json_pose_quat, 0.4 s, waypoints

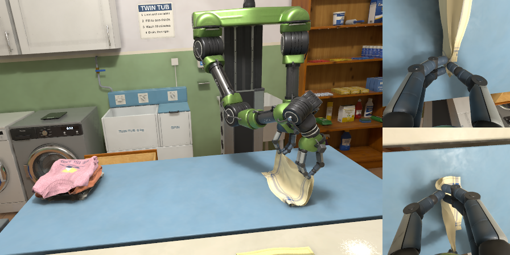R 645 35 976, 12 -14 -98, 0 -99 14, 0, tips 0 -11 144, 12 -1 146, -12 -1 146. L 423 35 974, 2 -19 -98, 0 -98 19, 0, tips 0 10 146, 12 -6 147, -12 -6 146. Base. Camera 1482 -430 1458, -95 7 -31, 9 99 -6
{"right": {"position": [0.645, 0.035, 0.976], "rotation": [0.072, 0.996, 0.004, 0.060], "gripper": 0.000, "thumb": [0.000, -0.011, 0.144], "index": [0.012, -0.001, 0.146], "middle": [-0.012, -0.001, 0.146]}, "left": {"position": [0.423, 0.035, 0.974], "rotation": [0.094, 0.996, 0.003, 0.009], "gripper": 0.000, "thumb": [0.000, 0.010, 0.146], "index": [0.012, -0.006, 0.147], "middle": [-0.012, -0.006, 0.146]}, "base": [0.000, 0.000, 0.000]}

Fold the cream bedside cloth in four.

{"right": {"position": [0.643, 0.062, 0.948], "rotation": [0.087, 0.994, 0.005, 0.059], "thumb": [0.000, 0.014, 0.130], "index": [0.012, -0.020, 0.134], "middle": [-0.012, -0.021, 0.134]}, "left": {"position": [0.420, 0.062, 0.946], "rotation": [0.114, 0.993, 0.003, 0.009], "thumb": [0.000, -0.018, 0.129], "index": [0.012, 0.017, 0.135], "middle": [-0.012, 0.014, 0.136]}}
